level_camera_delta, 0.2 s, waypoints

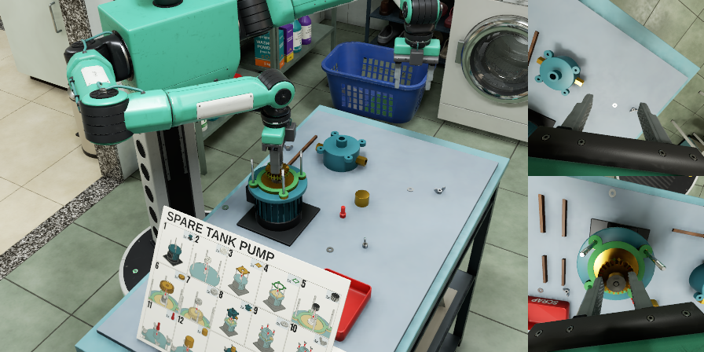R -5 933 1246, -1 100 1, 20 -1 98, 37. L 357 863 1482, 0 100 0, 98 0 -18, 68. Base. Camera 1123, -2 61 79, 100 4 0

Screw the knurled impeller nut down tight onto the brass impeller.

R500500500500499500500 L500500500501499500500 B500500500
